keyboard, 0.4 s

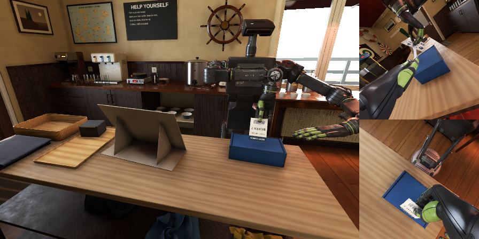R 384 330 830, -28 74 -61, 14 66 73, 0, tips 16 40 124, 21 52 125, 4 50 124, -13 48 122, -27 49 109. L 601 423 737, -37 93 6, 92 38 -13, 30, tips 55 -104 74, 27 -144 97, 5 -154 102, -17 -145 97, -40 -123 85. Base. Camera 518, 0 36 93, 100 1 0

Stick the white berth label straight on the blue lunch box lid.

R> a1 s1 q1
